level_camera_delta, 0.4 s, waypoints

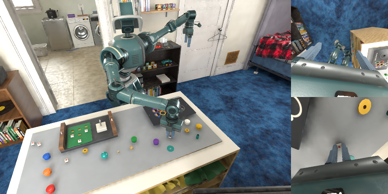R 123 687 580, 1 100 0, 90 0 -44, 14. L 335 401 1304, 0 100 0, -2 0 -100, 110. Base. Camera 1573, -1 58 81, 100 2 0

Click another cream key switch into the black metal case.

R461465503500505500486 B500500500
